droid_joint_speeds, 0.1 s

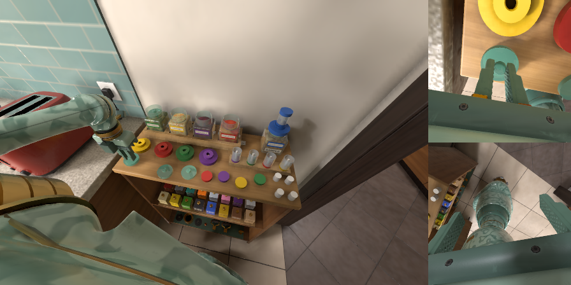R joints 160 74 -109 124 -116 151 -159, 299 -339 324, 0 -1 -100, -49 -87 1, 110. L joints 122 109 -122 129 111 -106 72, 282 460 34, 0 0 -100, 28 -96 0, 17. Torso joints 309. Base. Head 27 48. Camera 147 36 463, 59 31 -74, 46 -89 0

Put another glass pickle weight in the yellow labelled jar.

[-0.01, -0.01, 0.00, -0.01, 0.00, -0.01, 0.01, 0.00, -0.10, -0.29, 0.53, -0.05, 0.58, -0.37, 0.34, 0.88, 0.000, 0.000, 0.000, 0.00, 0.00, 0.00]
